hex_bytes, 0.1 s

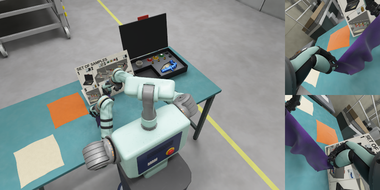R -246 1027 925, 0 100 -1, -99 0 16, 0, tips 13 37 103, 18 47 105, 3 44 103. L -295 1027 737, -1 100 0, 94 1 -33, 0, tips 14 -34 103, 19 -46 105, 4 -47 105. Base. Camera 1180, 0 75 66, 100 0 0

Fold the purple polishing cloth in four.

803807804800800800FFF8008008008008008008008008008007FB803800800800FFF800800800800800800800800800800800800
